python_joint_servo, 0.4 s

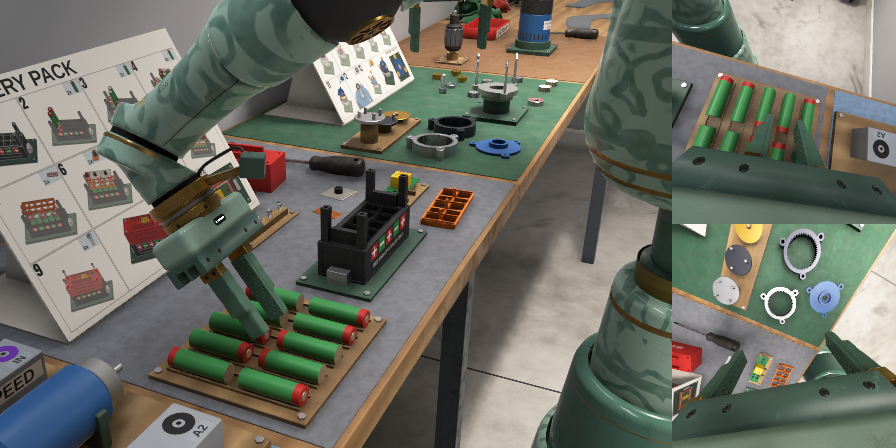R joints 99 43 -117 98 -111 79 -104, 465 -241 203, 0 0 -100, -71 -71 0, 110. L joints 63 51 -99 57 136 -108 -132, 335 445 60, -60 -10 -80, -17 99 0, 29. Torso joints 458. Base. Camera -82 947 467, 50 -76 -42, -84 -55 0
right.servo_j([1.723, 0.754, -2.040, 1.708, -1.938, 1.380, -1.815])
right.gripper.move(0.110)
left.servo_j([1.102, 0.884, -1.731, 0.989, 2.376, -1.887, -2.303])
left.gripper.move(0.029)
torso.move(0.458)
base.move(0.000, 0.000, 0.000)

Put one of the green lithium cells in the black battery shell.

left.servo_j([1.076, 0.861, -1.722, 0.954, 2.341, -1.863, -2.358])
